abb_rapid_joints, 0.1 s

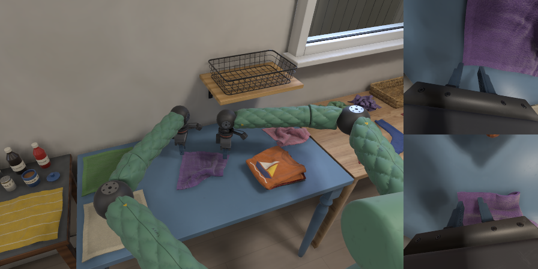R joints 93 29 -98 91 -88 84 -2, 843 -61 824, 0 -1 -100, -89 46 0, 33. L joints 88 27 -91 73 89 -88 -72, 952 119 824, -1 0 -100, -88 48 0, 34. Torso joints 529. Base. Camera 24 387 1714, 72 -29 -64, -38 -93 -1
T_ROB_R: MoveAbsJ [92.7,29.2,-97.7,90.7,-88.5,84.2,-1.6], vmax, fine, tool0;
T_ROB_R: g_MoveTo 32.5;
T_ROB_L: MoveAbsJ [88.0,26.9,-90.5,73.1,88.6,-87.8,-72.5], vmax, fine, tool0;
T_ROB_L: g_MoveTo 34.0;
Set_torso [528.6];
Set_base [0.0,0.0,0.0];

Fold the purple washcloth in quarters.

T_ROB_R: MoveAbsJ [92.0,29.9,-97.8,89.9,-88.7,83.3,-1.0], vmax, fine, tool0;
T_ROB_L: MoveAbsJ [87.5,26.1,-90.5,72.7,87.9,-87.1,-73.0], vmax, fine, tool0;
Set_torso [531.7];
